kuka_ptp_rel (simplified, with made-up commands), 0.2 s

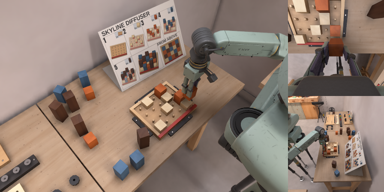R joints 86 112 -56 133 -52 98 -128, 501 -47 1011, 0 -1 -100, 8 -100 1, 39. Torso joints 618. Base. Camera 168 457 1749, 46 -36 -81, -62 -79 0

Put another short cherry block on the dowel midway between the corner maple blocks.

PTP_REL {A1 -7.73, A2 1.47, A3 0.25, A4 0.74, A5 1.16, A6 -1.49, A7 8.53}
GRIP(29.8)
